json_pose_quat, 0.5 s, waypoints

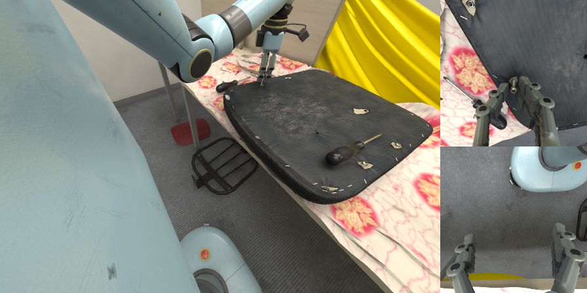R 217 -242 743, 0 0 -100, 0 100 0, 104. L 546 424 838, 0 0 -100, -61 -79 0, 17. Camera 116 63 1104, 34 52 -78, 83 -55 0
{"right": {"position": [0.217, -0.242, 0.743], "rotation": [0.002, 0.000, 1.000, 0.000], "gripper": 0.104}, "left": {"position": [0.546, 0.424, 0.838], "rotation": [0.001, -0.946, 0.324, 0.000], "gripper": 0.017}}

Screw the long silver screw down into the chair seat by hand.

{"left": {"position": [0.545, 0.424, 0.838], "rotation": [0.001, -0.927, 0.376, 0.001], "gripper": 0.008}}
